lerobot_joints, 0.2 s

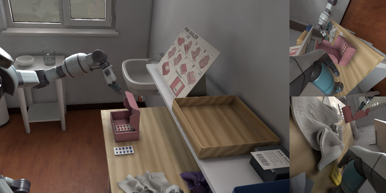R joints 76 44 -29 76 88 -64 -100, 908 -365 798, 63 1 -78, -2 100 0, 43, tips 20 15 153, 21 102 155, 9 54 93. L joints 56 58 -3 102 91 -76 -83, 732 441 917, 57 2 -82, -4 100 0, 10, tips 22 -37 153, 24 -79 155, 9 -55 93. Torso joints 347. Base. Camera 512 -977 1746, 23 83 -51, 97 -22 8
{"right_j1.pos": 75.9, "right_j2.pos": 43.8, "right_j3.pos": -28.9, "right_j4.pos": 75.8, "right_j5.pos": 87.6, "right_j6.pos": -63.7, "right_j7.pos": -99.6, "right_grip.pos": 36, "right_thumb_x.pos": 20.2, "right_thumb_y.pos": 14.8, "right_thumb_z.pos": 152.9, "right_index_x.pos": 20.8, "right_index_y.pos": 101.6, "right_index_z.pos": 154.6, "right_middle_x.pos": 8.8, "right_middle_y.pos": 54.4, "right_middle_z.pos": 93.2, "left_j1.pos": 56.1, "left_j2.pos": 57.9, "left_j3.pos": -3.2, "left_j4.pos": 102.3, "left_j5.pos": 91.3, "left_j6.pos": -75.7, "left_j7.pos": -82.9, "left_grip.pos": 8, "left_thumb_x.pos": 21.7, "left_thumb_y.pos": -36.9, "left_thumb_z.pos": 152.9, "left_index_x.pos": 23.6, "left_index_y.pos": -79.1, "left_index_z.pos": 154.5, "left_middle_x.pos": 9.0, "left_middle_y.pos": -54.6, "left_middle_z.pos": 92.6, "t1.pos": 347.3, "forward.pos": 0.0, "left.pos": 0.0, "turn_left.pos": 0.0}

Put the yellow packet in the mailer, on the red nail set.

{"right_j1.pos": 75.9, "right_j2.pos": 43.6, "right_j3.pos": -29.0, "right_j4.pos": 75.3, "right_j5.pos": 87.5, "right_j6.pos": -63.7, "right_j7.pos": -99.8, "right_grip.pos": 22, "right_thumb_x.pos": 21.2, "right_thumb_y.pos": 19.9, "right_thumb_z.pos": 152.9, "right_index_x.pos": 20.8, "right_index_y.pos": 96.6, "right_index_z.pos": 154.6, "right_middle_x.pos": 8.8, "right_middle_y.pos": 54.4, "right_middle_z.pos": 93.4, "left_j1.pos": 56.3, "left_j2.pos": 57.8, "left_j3.pos": -3.4, "left_j4.pos": 102.2, "left_j5.pos": 91.3, "left_j6.pos": -75.7, "left_j7.pos": -82.8, "left_grip.pos": 8, "left_thumb_x.pos": 21.8, "left_thumb_y.pos": -36.8, "left_thumb_z.pos": 153.0, "left_index_x.pos": 23.6, "left_index_y.pos": -79.1, "left_index_z.pos": 154.5, "left_middle_x.pos": 8.9, "left_middle_y.pos": -54.0, "left_middle_z.pos": 91.9, "t1.pos": 347.2, "forward.pos": 0.0, "left.pos": 0.0, "turn_left.pos": 0.0}
